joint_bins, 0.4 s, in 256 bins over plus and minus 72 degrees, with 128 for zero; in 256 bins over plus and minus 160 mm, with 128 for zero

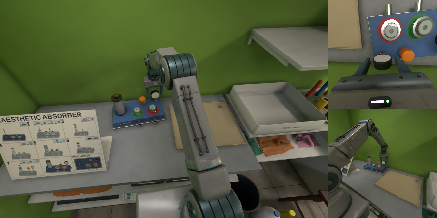R joints -8 51 1 68 -1 61 4, 696 92 109, 0 0 -100, -9 100 0, 72. Torso joints 592. Base. Camera 2 139 723, 67 -10 -73, -15 -99 0

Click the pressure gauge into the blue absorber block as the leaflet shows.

128 119 128 130 128 135 128 166 128 128 128 128
